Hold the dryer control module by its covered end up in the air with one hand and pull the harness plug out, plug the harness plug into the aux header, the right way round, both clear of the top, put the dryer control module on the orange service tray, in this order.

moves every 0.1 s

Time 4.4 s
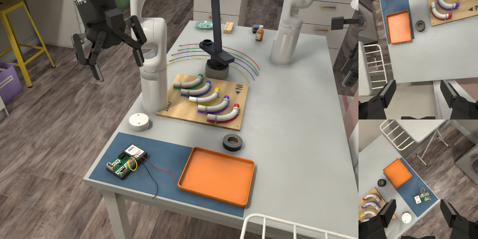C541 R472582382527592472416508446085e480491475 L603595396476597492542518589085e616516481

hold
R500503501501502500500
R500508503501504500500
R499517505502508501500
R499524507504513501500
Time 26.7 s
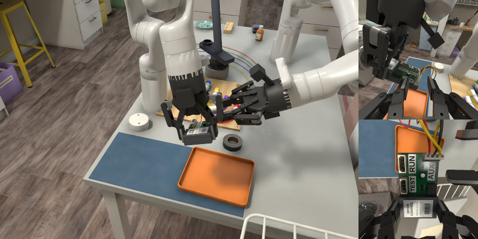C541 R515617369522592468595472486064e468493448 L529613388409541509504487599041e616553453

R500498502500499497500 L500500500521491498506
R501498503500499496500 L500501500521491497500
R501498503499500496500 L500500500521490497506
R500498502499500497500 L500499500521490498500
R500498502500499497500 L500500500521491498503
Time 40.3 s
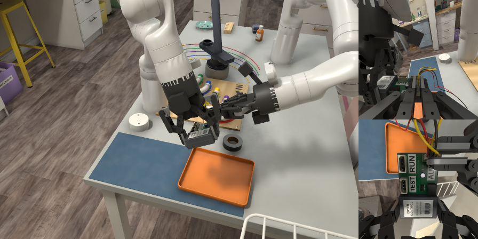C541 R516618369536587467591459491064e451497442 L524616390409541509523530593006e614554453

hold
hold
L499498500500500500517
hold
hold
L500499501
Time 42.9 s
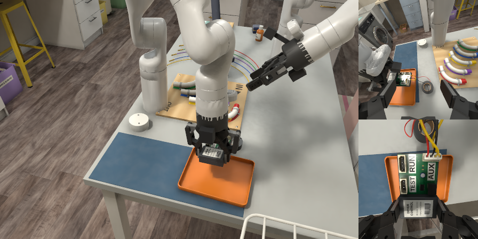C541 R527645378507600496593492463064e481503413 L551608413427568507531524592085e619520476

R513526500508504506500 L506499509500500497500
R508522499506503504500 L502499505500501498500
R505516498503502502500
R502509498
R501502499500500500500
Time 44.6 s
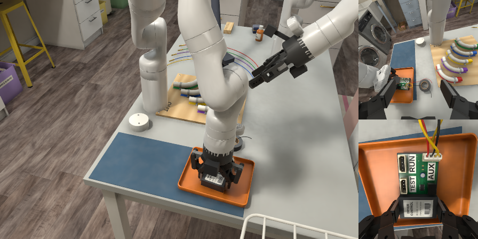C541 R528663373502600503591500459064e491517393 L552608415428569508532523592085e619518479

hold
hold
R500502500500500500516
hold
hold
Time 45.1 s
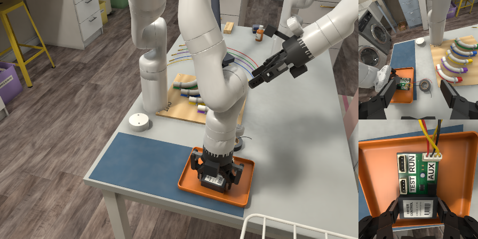C541 R528664372502600503591500459076e491517393 L552608415428569508532523592085e619518479

hold
hold
hold
R500497500
R500493500
R500486500499500500500
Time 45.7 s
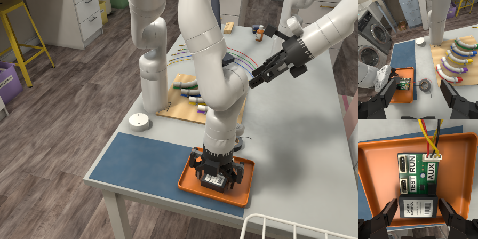C541 R528663372502600503591500459081e491517394 L552608415428569508532523592085e619518479

R499477500498500499500
R499468500494500497504
R499463501490500496500
R499460503488500495505
R498461503488501495500
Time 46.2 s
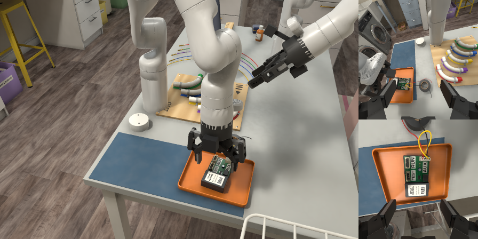C541 R527647373506599491591491460085e484503413 L552608415428569508532523592085e619518479

R498468502489501496500
R499477502492500497500
R500487501496500498500
R500495500498500499500
hold
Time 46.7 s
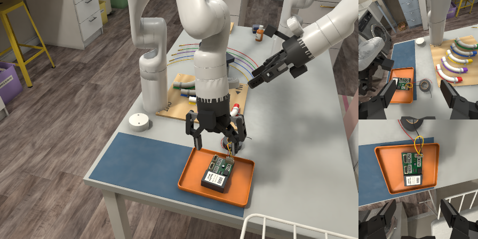C541 R527634374512596476590479461085e481496429 L552608415428569508532523592085e619518479

hold
hold
hold
hold
hold
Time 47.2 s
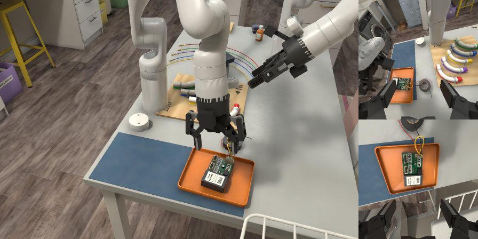C541 R527634374512596476590479461085e482496429 L552608415428569508532523592085e619518479

hold
hold
hold
hold
hold
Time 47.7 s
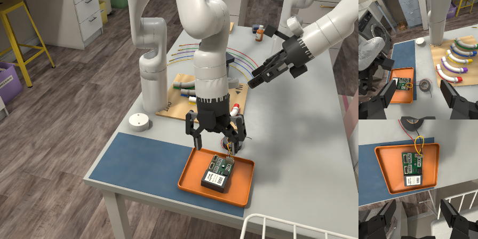C541 R527634374512596476590479461085e482496429 L552608415428569508532523592085e619518479

done
